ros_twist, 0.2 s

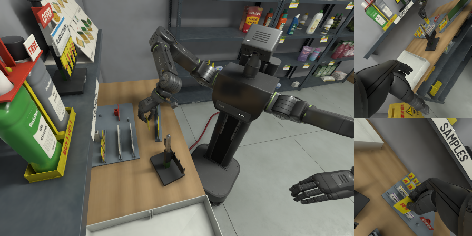R 499 -268 1067, -5 -10 -99, 85 -53 2, 0, tips 13 33 104, 19 45 105, 6 45 105, -8 35 47, -18 35 43. L 482 340 1148, 1 0 -100, -55 84 0, 81, tips 13 10 103, 18 -89 104, 3 -90 105, -11 -90 102, -24 -88 86. Base. Camera 885 118 1609, -61 -37 -70, -58 81 7

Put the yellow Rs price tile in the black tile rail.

right_twist: {linear: {x: -0.077, y: 0.231, z: -0.024}, angular: {x: -0.09, y: 0.07, z: 0.12}}
right_gripper: {position: 0.000}
right_thumb: {thumb_x: 0.000, thumb_y: 0.000, thumb_z: 0.000}
right_index: {index_x: 0.000, index_y: 0.000, index_z: 0.000}
right_middle: {middle_x: 0.000, middle_y: 0.000, middle_z: 0.000}
right_ring: {ring_x: 0.000, ring_y: 0.000, ring_z: 0.000}
right_little: {little_x: 0.000, little_y: 0.000, little_z: 0.000}
left_twist: {linear: {x: 0.000, y: 0.000, z: 0.000}, angular: {x: 0.00, y: 0.00, z: 0.00}}
left_gripper: {position: 0.081}
left_thumb: {thumb_x: 0.000, thumb_y: 0.000, thumb_z: 0.000}
left_index: {index_x: 0.000, index_y: 0.000, index_z: 0.000}
left_middle: {middle_x: 0.000, middle_y: 0.000, middle_z: 0.000}
left_ring: {ring_x: 0.000, ring_y: 0.000, ring_z: 0.000}
left_little: {little_x: 0.000, little_y: 0.000, little_z: 0.000}
cmd_vel: {linear: {x: 0.000, y: 0.000}, angular: {z: 0.00}}
